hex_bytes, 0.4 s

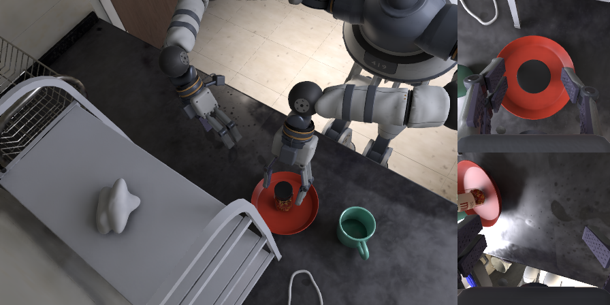R -138 829 495, 33 88 -35, -59 48 64, 120. L 11 821 340, -23 87 -44, -89 0 46, 72. Camera 1709, -13 87 47, 99 14 0

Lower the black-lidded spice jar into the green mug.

8008008008008008000097FA7F97AC800800800660
